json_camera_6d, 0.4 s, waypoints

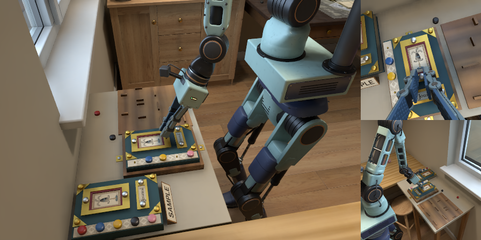R -42 26 819, -45 73 52, -18 -64 75, 13. Base. Camera 632, 0 -76 -65
{"arm": {"position": [-0.042, 0.026, 0.819], "rotation": [-0.876, -0.243, -0.416, -0.178, -0.638, 0.749], "gripper": 0.013}, "base": [0.000, 0.000, 0.000]}

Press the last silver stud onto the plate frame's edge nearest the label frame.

{"arm": {"position": [-0.042, 0.028, 0.820], "rotation": [-0.877, -0.243, -0.415, -0.179, -0.636, 0.751], "gripper": 0.000}, "base": [0.000, 0.000, 0.000]}
